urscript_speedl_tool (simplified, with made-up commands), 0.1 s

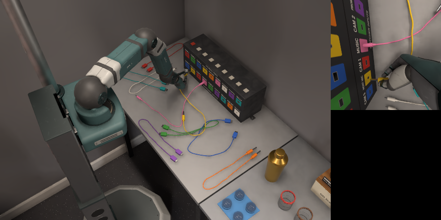R 25 1443 1379, 31 27 91, 13 94 -33, 3, tips 14 33 125, 16 58 127, 7 45 64. Base. Camera 1497, -5 78 62, 100 6 0

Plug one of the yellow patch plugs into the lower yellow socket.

speedl(in_tool([0.000, 0.000, 0.000, 0.00, 0.00, 0.00]), a=5)
rq_move(255)
set_thumb([0.000, 0.000, 0.000])
set_index([0.000, 0.000, 0.000])
set_middle([0.000, 0.000, 0.000])
set_base([0.000, 0.000, 0.00])
